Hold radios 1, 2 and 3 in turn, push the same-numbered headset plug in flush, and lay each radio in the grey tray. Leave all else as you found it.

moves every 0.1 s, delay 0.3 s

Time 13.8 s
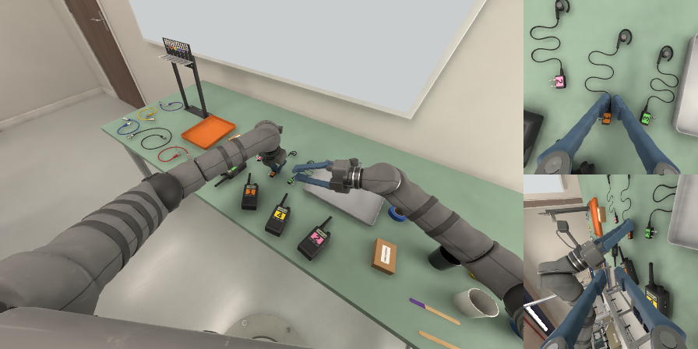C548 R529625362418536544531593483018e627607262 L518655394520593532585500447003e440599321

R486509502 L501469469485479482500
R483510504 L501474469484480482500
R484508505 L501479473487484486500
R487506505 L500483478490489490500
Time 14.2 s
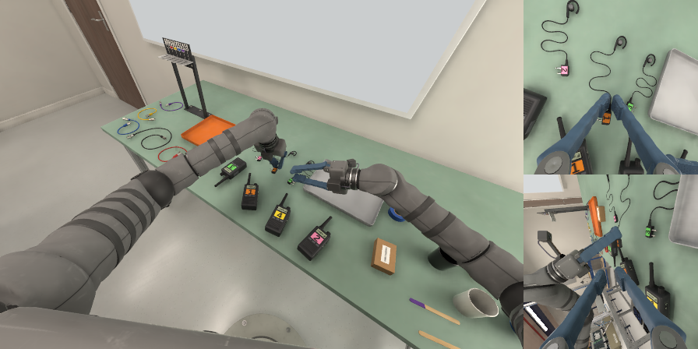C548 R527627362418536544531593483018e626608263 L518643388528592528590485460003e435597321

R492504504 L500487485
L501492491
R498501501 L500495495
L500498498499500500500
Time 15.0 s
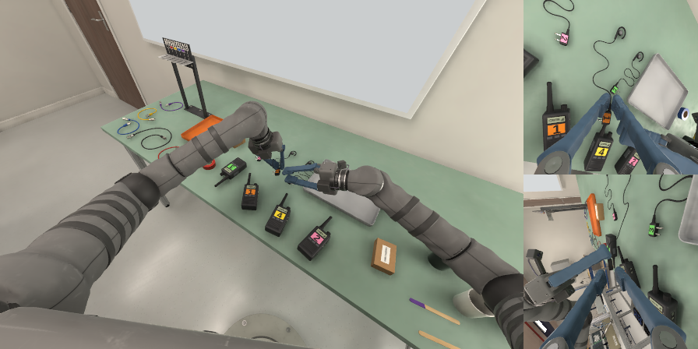C548 R522630364418536544531593483018e622610266 L518634377538590520592466480003e426598320

hold
hold
R496503502499500500500
R491505504
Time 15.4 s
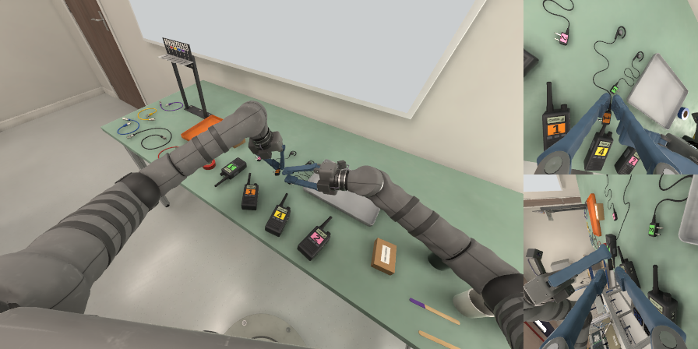C548 R522630364418536544531593483018e622610266 L518634377538590520592466480003e426598320

R486507506
R484508508
R485507507
R488506506
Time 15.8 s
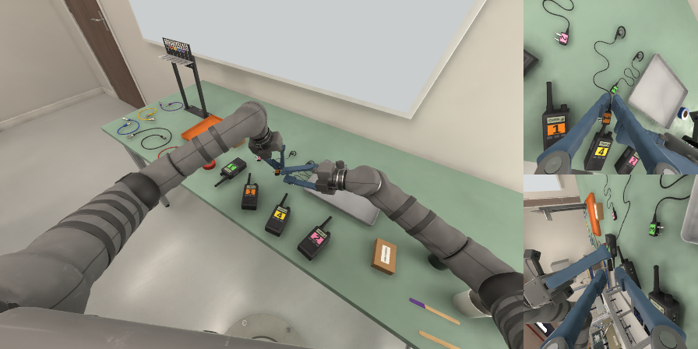C548 R520631364417536544531593482018e621611267 L518634377538590520592466480003e426598320

R493503504
hold
hold
R500500500500500499482
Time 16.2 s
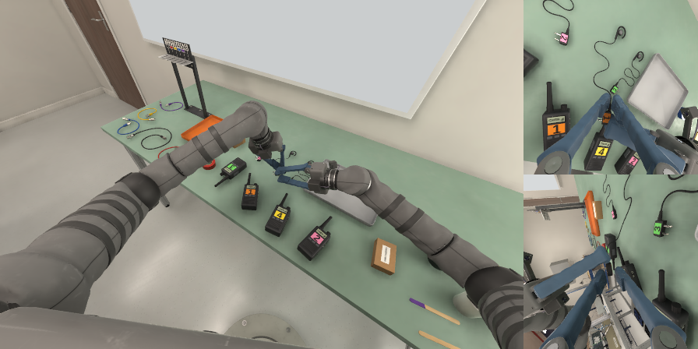C548 R515633367417536543531593482018e617612269 L518634377538590520592466480003e427598320

hold
R500500500
hold
hold
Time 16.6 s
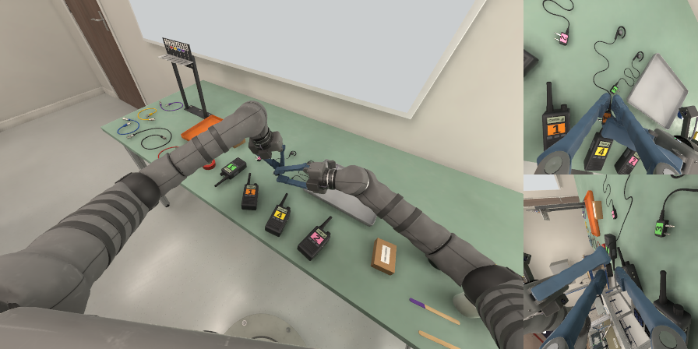C548 R515633367418536544531593482018e616613270 L518634377538590520592466480003e426598320

hold
hold
hold
L500500500500500500513
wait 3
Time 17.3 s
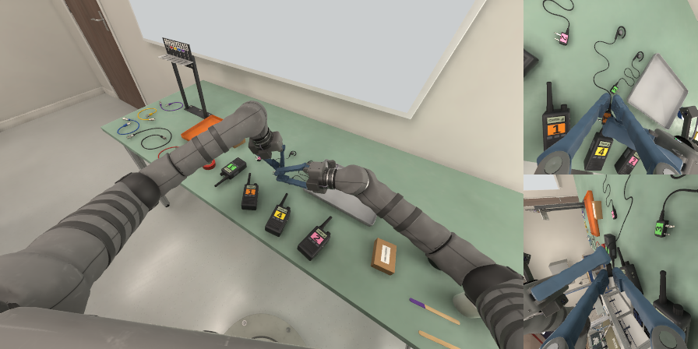C548 R515633367418537544532593482008e617612270 L518634377538590520592466480003e426598320

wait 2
L499497501
L496491503
L488481501
R500500501 L478472495500499501500
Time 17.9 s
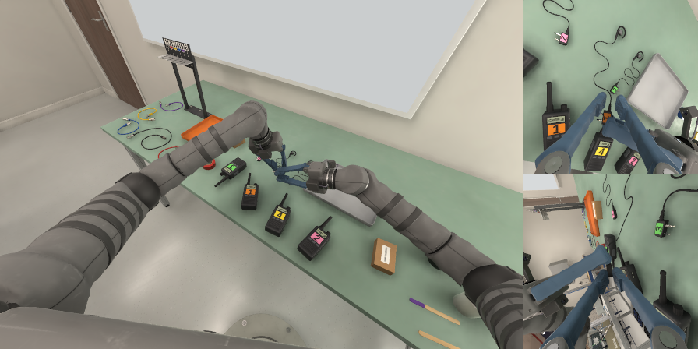C548 R515633367418537544532593482008e617612270 L518634377538590520592466480019e426598320

R508497506499502501500 L466471482501498505540
R523492514497506502500 L456480467502495512540
R540486523495510504500 L452497454502494519540
R554481531493513505500 L452513447503492523540
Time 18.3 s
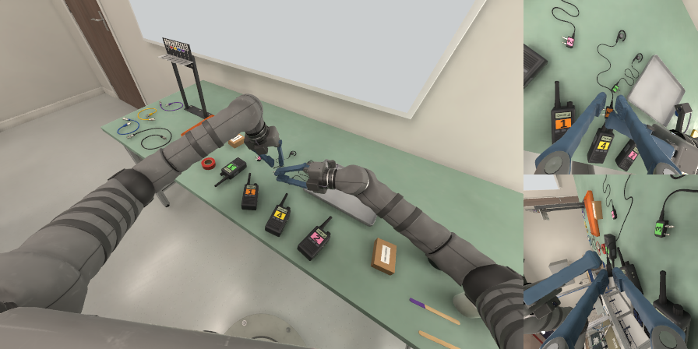C548 R515633367418537544532593482008e617612270 L514628377537591520592466481019e424595321

R559480534493513506500 L457528447502492522523
R558480534494513506500 L463541453502493519500
R547484527495511505500 L473545463501495513500
R532489518497508504500 L483543475500497508500e494519489
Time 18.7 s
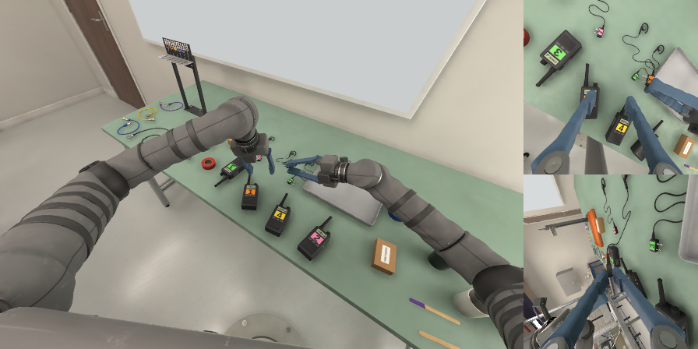C548 R528629375421536550525593473008e620610270 L499627363518595526598485487059e412588321

R517494510 L491533486
R508498505 L496522494
L498512498
L499506499
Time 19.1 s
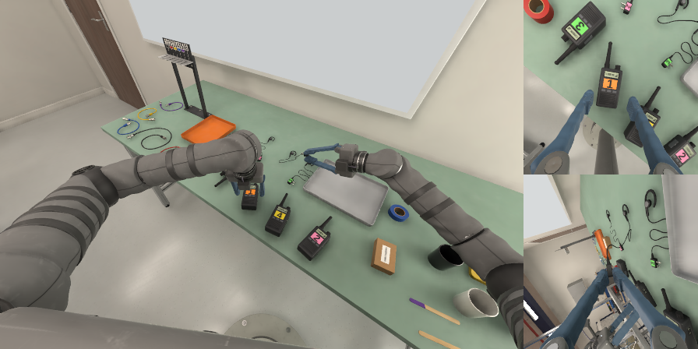C548 R542624383425535557517593466008e623606269 L490640351503596528600499492068e407590318

hold
L500501500
hold
hold
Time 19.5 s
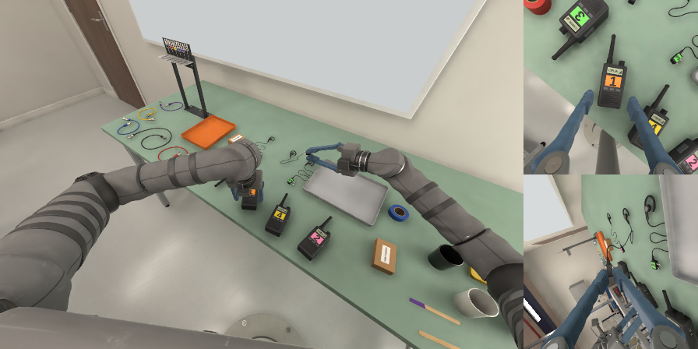C548 R544623384426534557516593466008e623606269 L490645350502596528600500493068e407594316

hold
hold
hold
hold
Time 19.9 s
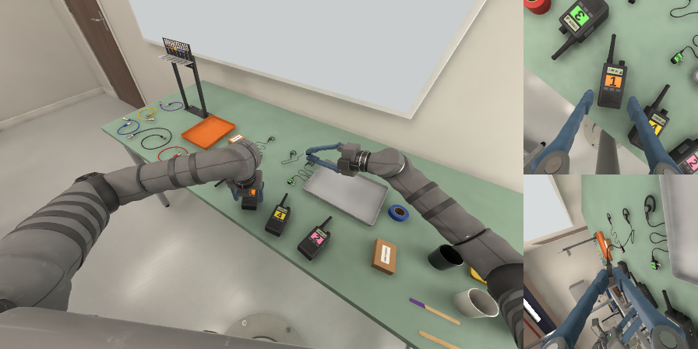C548 R544623384426534557516593466008e623606269 L490645350502596528600500492068e407594316

hold
hold
hold
L500505500
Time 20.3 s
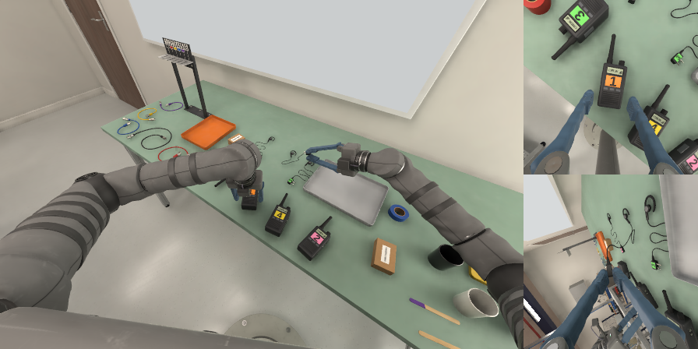C548 R543623384426534557516593466008e623606269 L490645350502596528600500492068e407594316

L500512500
L501519500
L501523500
L500521500
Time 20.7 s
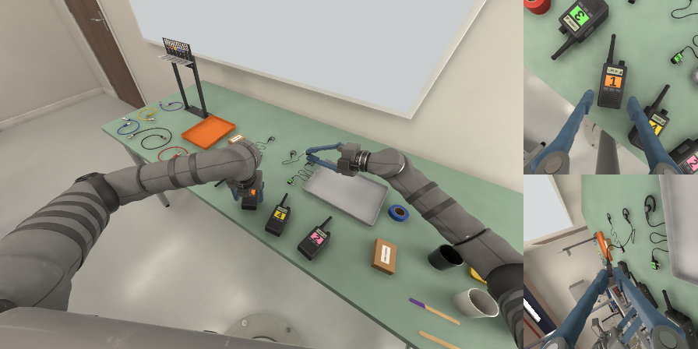C548 R543623384426534557516593466008e623606269 L490646351502596528600500492068e407594316

L500517500
hold
L500505500
hold
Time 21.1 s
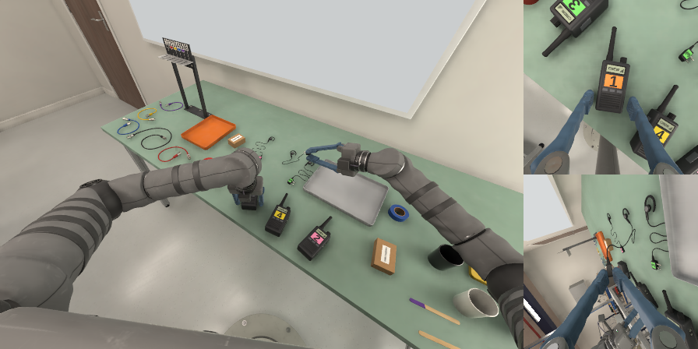C548 R543623384426534557516593466008e623606269 L490652351502596528600500492068e408598314

L500501500500501500460
L500500500500501500460
L500501500500500500460
L500500500500500500460
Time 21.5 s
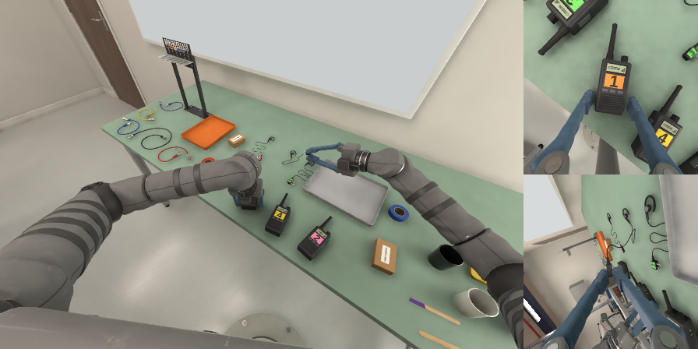C548 R543623384426534557516593466008e623606269 L490654351502596528600500492068e408599313

L500500500500500500490
L500500500500500500490
L500500500500500500490
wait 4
L500493501
L502483502
L511468507
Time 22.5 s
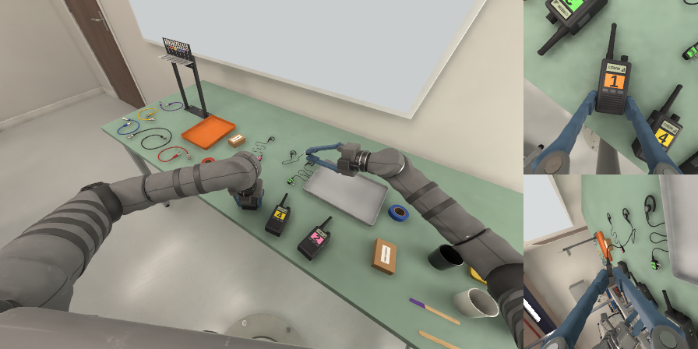C548 R543623384426534557516593466008e623606269 L490654351502596528600500492053e408599313

R502500499 L522456512499501500500
R511500497 L539451520496503498500e537474527
R522500493 L554453527493507496500e551476527
R536499489 L566462532490511494500e560483523
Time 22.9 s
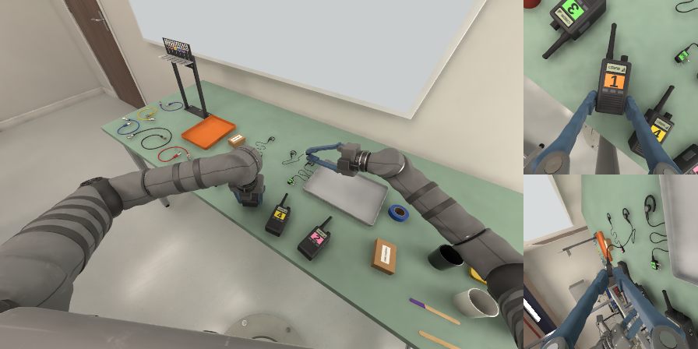C548 R544623384426534557516593466008e623606269 L492648352502596528600500492053e408597315

R546499485 L572470534488513492500e566487518
R552499484 L574478533487515489500
R551499484 L575484532487516488500
R541501488 L573489530488516488500
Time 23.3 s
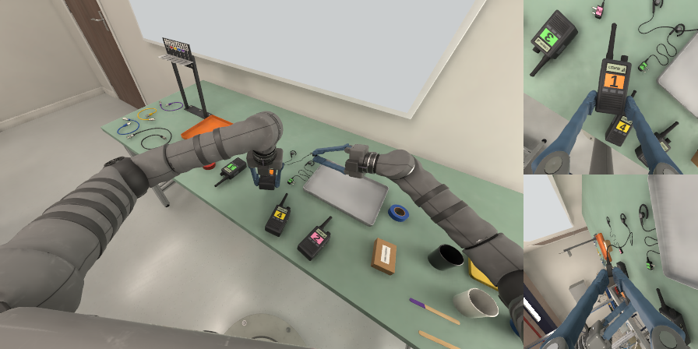C548 R551623381426534558516593466008e626605266 L509634360508598518599495484053e423589324

R527502492500500499500 L570492527489514488500
R512504497 L559495520492511490500
R501504501 L546497513496507493500
R497503502 L530498506
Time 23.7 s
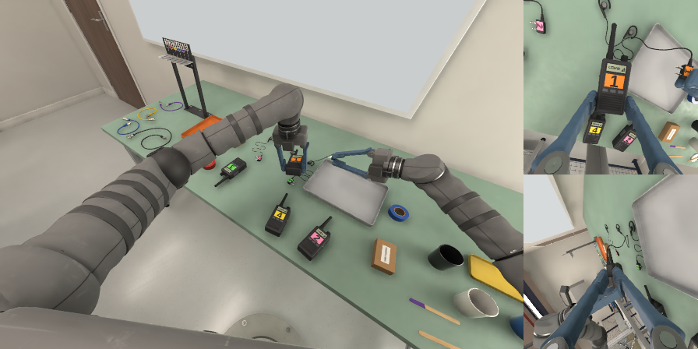C548 R566623376426534557516593466008e632603258 L533629371521598499593479469053e447584327

R496502502 L518498503
L509499501
hold
hold
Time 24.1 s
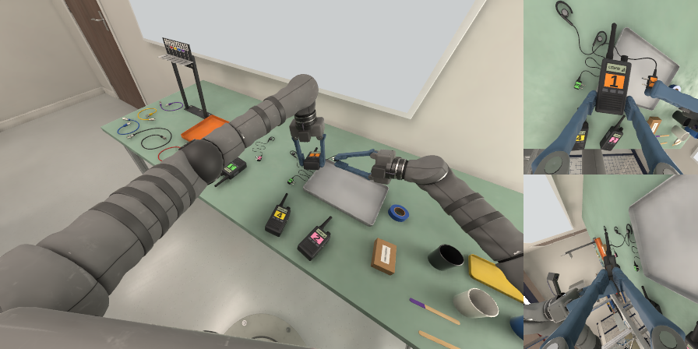C548 R568625376426535558517592466008e633602257 L548628375528596491588471463053e467577325

L500500500500500500500
hold
hold
hold
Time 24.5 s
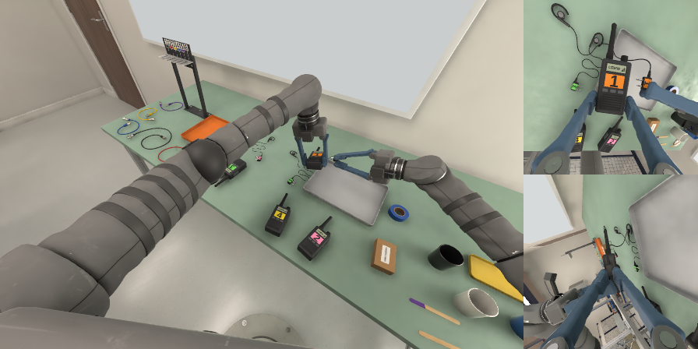C548 R567625376426535558517592466008e633603257 L549627375528596491588471463053e469577325

hold
hold
hold
hold
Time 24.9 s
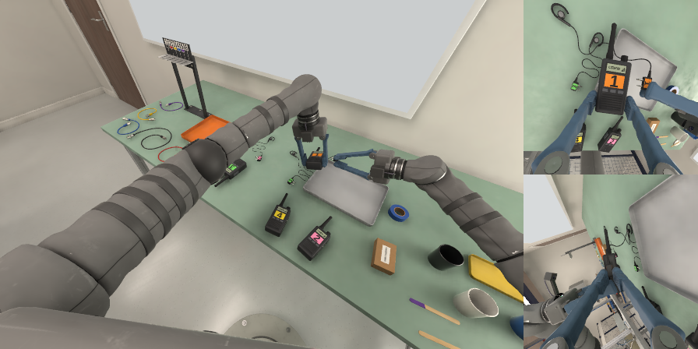C548 R567625377426535558517592466008e633603257 L549628375528596491588471463053e470577325

hold
R499501501
R497502502
R495502503500499501500
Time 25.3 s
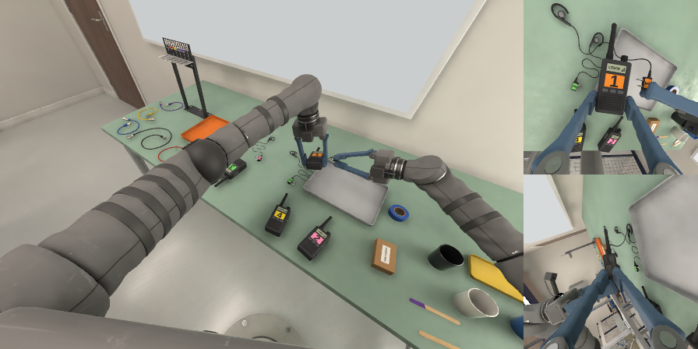C548 R567625377426535558517592466008e633603257 L549628375528596491588471463053e470577325

R493502504
R494502503
R495502502
R495502502
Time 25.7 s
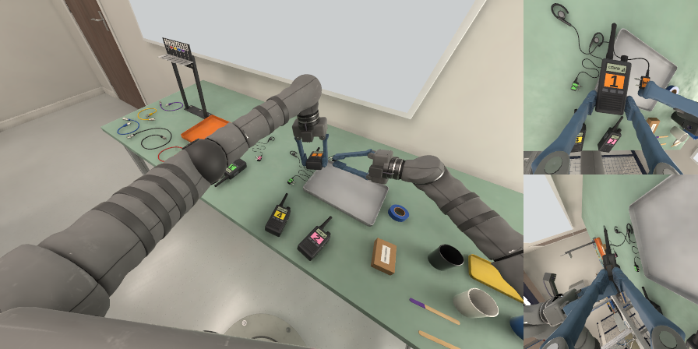C548 R566625377426534557517592466008e632603258 L549628375528596491588471463053e470577325

R495502502
R494502502 L501499500500501499500
R494502502 L501499499
R494502502 L502499499
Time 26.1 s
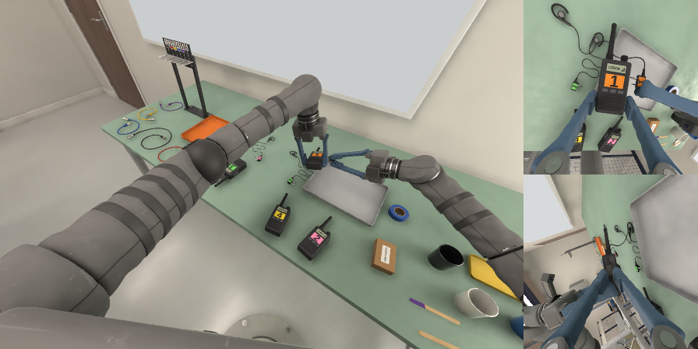C548 R564626378425534557516593466008e631604259 L549628375528596491588471463053e470577325

R494502502
hold
hold
hold
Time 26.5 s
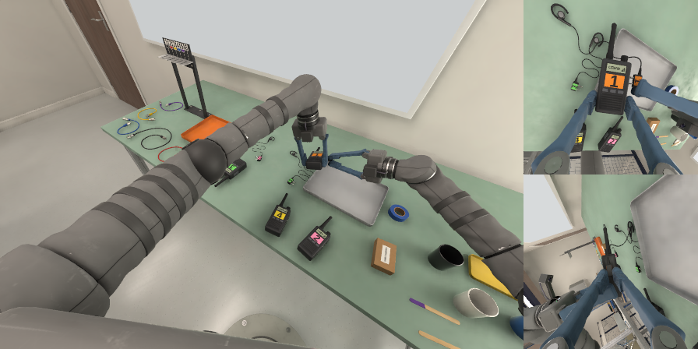C548 R563626379425534557516593466008e630604260 L549628375528595491588470463053e469577325

R496501501 L503498498500502499500
R495502501 L505497497500502498500
R494502501499499500500 L506497496
R494502501499498501500 L507496495499503497500
R493502502 L508496494
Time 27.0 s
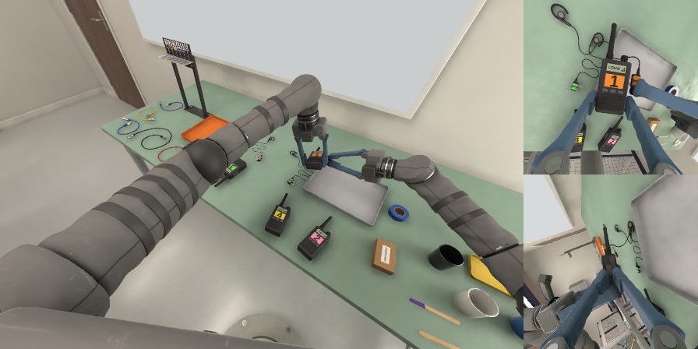C548 R562627379425534557516593466008e630605260 L549628375528595491588470463053e470577325

R492503502500498501500 L509495494
R492502502500497501500 L509495494500504497500
R492502502
R492502503499496501500
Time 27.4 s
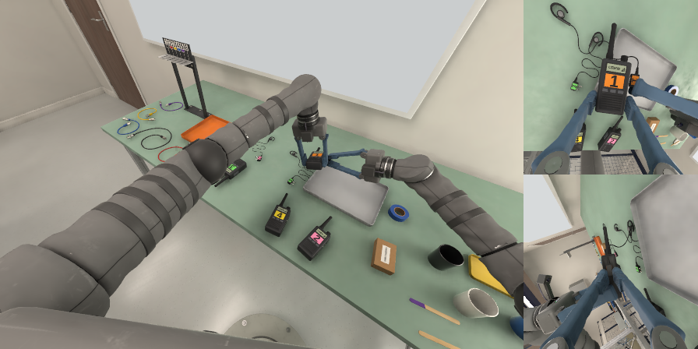C548 R562627379425534556516592465008e629605261 L549628375528595490588470463054e470577325

hold
R493503502500498501500
R493502502500501500500 L507496495
R494502501 L505497496500503497500
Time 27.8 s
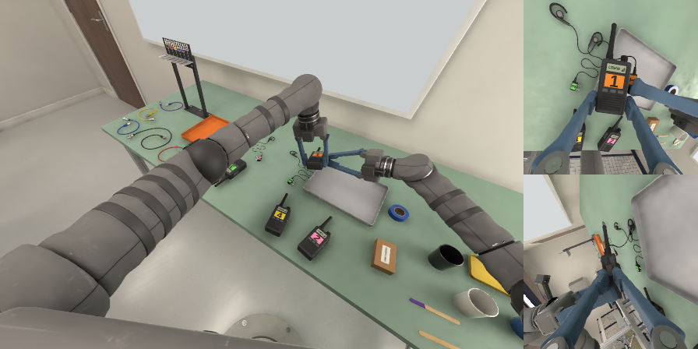C548 R561627379423534554517592465008e629605262 L549627375528595491588470463054e470577325

R497501501500502499500 L503498498500502498500
R499500500 L500499500500500500500
R502499499 L497501502500499501500
L496501503
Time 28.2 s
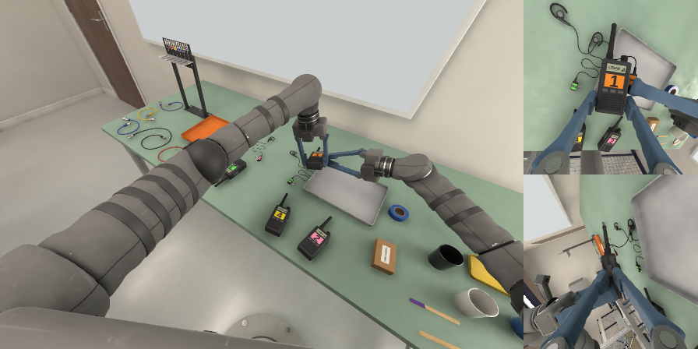C548 R561627379424534555517592465008e629605262 L549627375529595491588470463054e470577325

L496501503501499501500
hold
hold
hold
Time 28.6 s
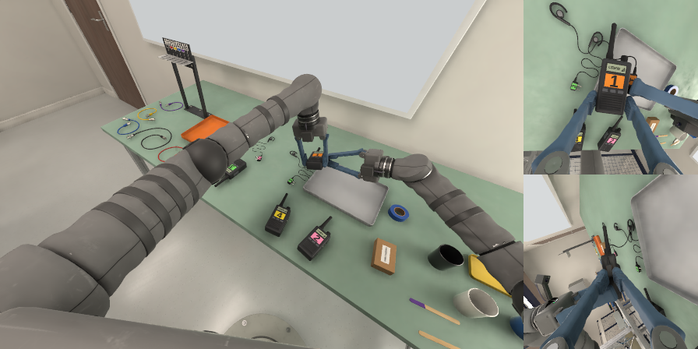C548 R561627379424535556517592465008e629605262 L549628375528595490588470463053e470577325

R501500500501501500510 L499500501500499500500
R499500500 L500499500500500500500
R499500500500502500500 L501499500
hold
R499500500
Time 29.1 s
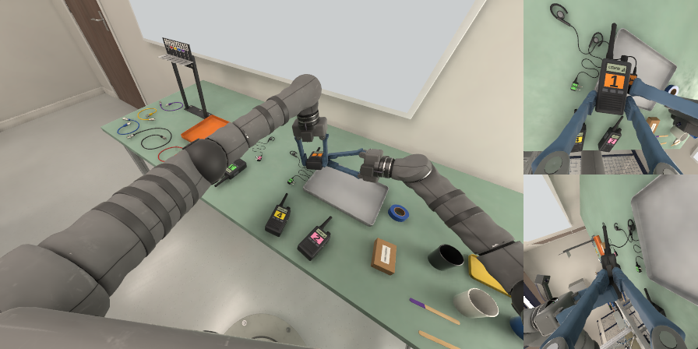C548 R561627380425534556516592466008e629605262 L549628375528595491588470463053e470577325

R499500500500500500500
hold
R500500500
hold
hold
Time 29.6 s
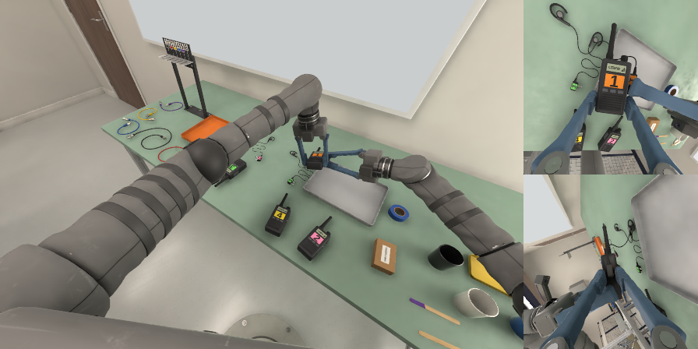C548 R560627380425534557516592465018e629605261 L549627375528595491588470463053e470576325

R507497495 L498498500
R514492489 L496496500
R526483481 L496494498
R533475475 L501493494502501500500
R536470472 L514494484507505501500
R534470473 L528497474514509503500
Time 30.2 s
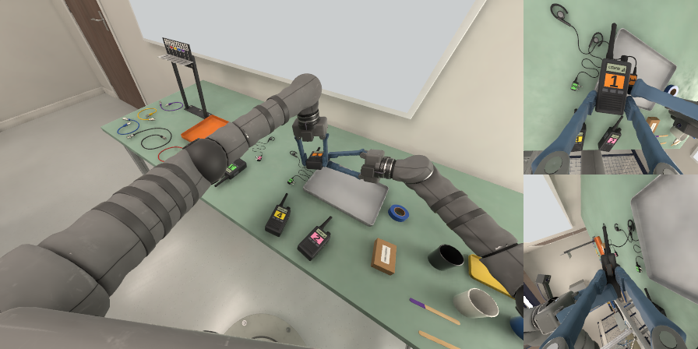C548 R562626378425534557516592465018e630604260 L549627375528595491588470463053e470576325

R524479481 L540504466520512506500
R513489490 L547512462523514507500
L549523462522514508500
L545532465519513507500
